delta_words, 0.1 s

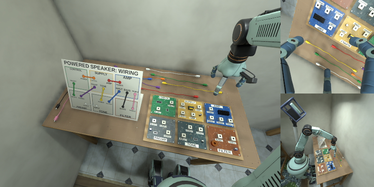R 387 450 339, 19 98 -6, -96 20 21, 110, tips 0 -65 147, 53 31 147, -53 31 147. Base. Camera 677, 0 84 54, 100 0 0

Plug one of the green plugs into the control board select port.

R right 6 down 31 away 47 tipnear 1 cw 1 tipright 7 close 18t500507500i490494500m510494500 B500500500
